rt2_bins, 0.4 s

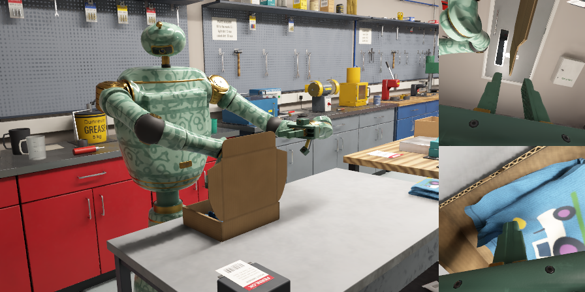R 376 -17 46, 0 -11 -99, 25 96 -10, 0. L 509 174 300, 0 -100 1, 100 0 1, 30. Base. Camera 1384 -855 525, -75 63 -19, 65 76 -4

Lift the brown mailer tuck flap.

0 128 129 117 128 128 128 255 128 128 128 128 128 128 186 128 128 128
